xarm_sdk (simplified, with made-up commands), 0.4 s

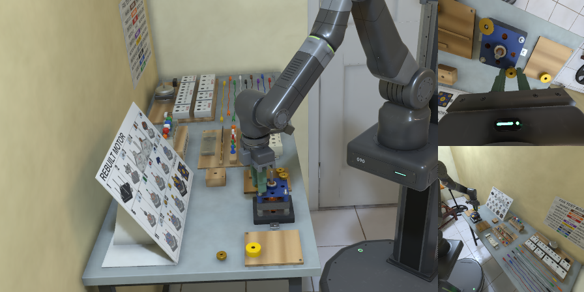R 562 -135 114, 0 0 -100, 38 92 0, 24. Base. Camera 1355 616 826, -58 -66 -47, -71 70 -9
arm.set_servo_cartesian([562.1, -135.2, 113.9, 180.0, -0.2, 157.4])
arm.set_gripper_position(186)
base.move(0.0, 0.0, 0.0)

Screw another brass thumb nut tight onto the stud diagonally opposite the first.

arm.set_servo_cartesian([561.9, -135.6, 104.2, 179.9, 0.2, 157.9])
arm.set_gripper_position(125)
base.move(0.1, 0.0, 0.0)
